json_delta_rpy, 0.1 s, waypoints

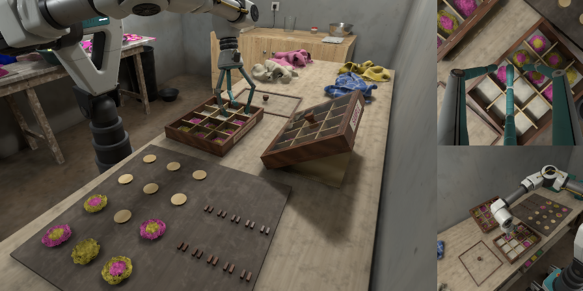R 463 210 70, 28 -24 -93, -92 -35 -18, 61, tips 0 -40 200, 34 20 200, 27 -15 166. Base. Camera 879 -474 472, -48 68 -56, 82 57 -1

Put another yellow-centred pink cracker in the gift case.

{"arm": {"position": {"x": 12.4, "y": -90.0, "z": 7.7}, "rotation": {"roll": 3.7, "pitch": 4.4, "yaw": -0.3}, "thumb": {"thumb_x": 0.0, "thumb_y": -0.2, "thumb_z": 0.0}, "index": {"index_x": 1.0, "index_y": 0.8, "index_z": 0.5}, "middle": {"middle_x": 0.2, "middle_y": -0.3, "middle_z": 0.5}}}
